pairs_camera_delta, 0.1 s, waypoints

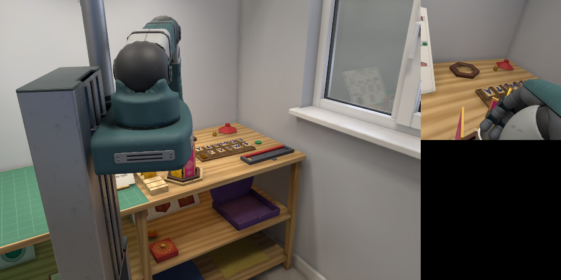R -159 17 1448, -34 74 59, 47 -41 78, 18, tips 16 30 124, 21 63 125, 4 64 125. Base. Camera 729, -1 -93 -37

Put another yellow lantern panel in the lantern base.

position x=-37 y=-7 z=+3 rotation rx=-2.8 ry=-9.6 rz=-18.1 thumb thumb_x=+0 thumb_y=+0 thumb_z=+0 index index_x=+0 index_y=+0 index_z=+0 middle middle_x=+0 middle_y=+0 middle_z=+0
